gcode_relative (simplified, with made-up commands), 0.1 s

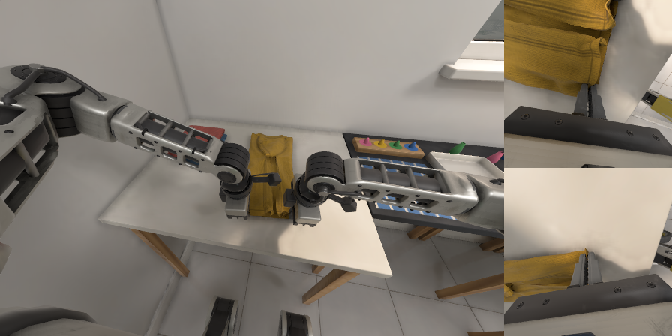R 380 -60 16, 17 9 -98, -98 -8 -18, 4. L 369 79 14, 14 -5 -99, -99 -8 -13, 4. Base. Camera 119 14 436, 70 12 -70, 17 -99 0

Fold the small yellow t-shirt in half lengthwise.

T1 G91 G1 X0.0 Y0.0 Z0.0 A0.0 B-0.2 C0.0 S1.5
T2 G91 G1 X0.0 Y0.0 Z0.0 A-0.2 B-0.1 C0.0 S2.3
